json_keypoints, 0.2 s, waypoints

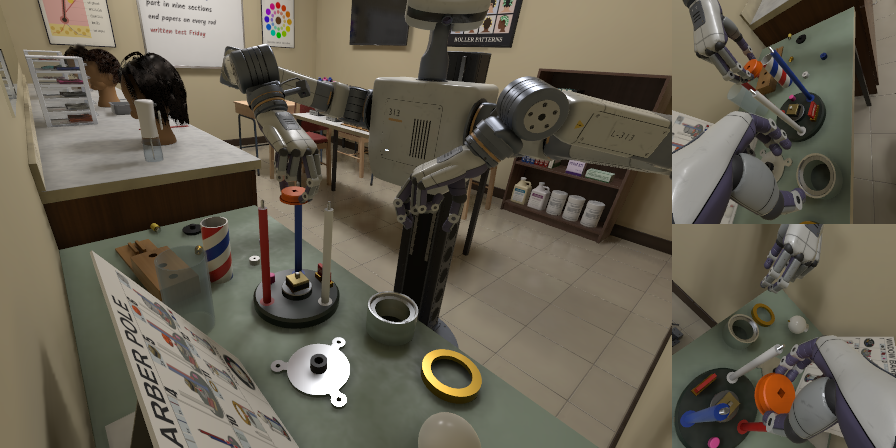R 527 7 246, 7 -1 -100, 2 100 -1, 43, tips 16 17 124, 24 74 126, 6 75 125, -10 43 56, -22 41 51. L 422 223 225, 0 0 -100, -44 90 0, 49, tips 16 -15 124, 24 -79 125, 6 -79 126, -10 -40 66, -22 -39 59. Base. Camera 932 446 470, -69 -58 -44, -66 75 5
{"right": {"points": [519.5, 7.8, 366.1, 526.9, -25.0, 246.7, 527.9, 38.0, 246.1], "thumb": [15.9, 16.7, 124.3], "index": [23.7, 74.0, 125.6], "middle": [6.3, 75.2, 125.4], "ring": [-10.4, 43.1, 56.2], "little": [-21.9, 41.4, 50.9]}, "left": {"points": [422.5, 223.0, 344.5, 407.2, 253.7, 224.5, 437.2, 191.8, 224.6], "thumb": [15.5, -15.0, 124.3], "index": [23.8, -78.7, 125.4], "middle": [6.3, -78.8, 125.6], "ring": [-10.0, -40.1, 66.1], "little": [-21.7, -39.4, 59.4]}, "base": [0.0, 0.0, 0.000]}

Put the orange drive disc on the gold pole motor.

{"right": {"points": [518.4, 11.7, 329.1, 526.3, -12.9, 209.5, 526.8, 35.0, 209.3], "thumb": [17.2, 32.0, 122.1], "index": [22.8, 66.5, 124.5], "middle": [6.3, 66.6, 123.3], "ring": [-10.7, 42.6, 55.8], "little": [-21.3, 40.9, 51.7]}, "left": {"points": [422.6, 222.3, 344.4, 407.1, 253.0, 224.4, 437.2, 191.1, 224.4], "thumb": [15.6, -15.0, 124.3], "index": [23.7, -79.1, 125.4], "middle": [6.2, -79.2, 125.6], "ring": [-10.3, -40.1, 65.5], "little": [-21.6, -38.7, 58.7]}}
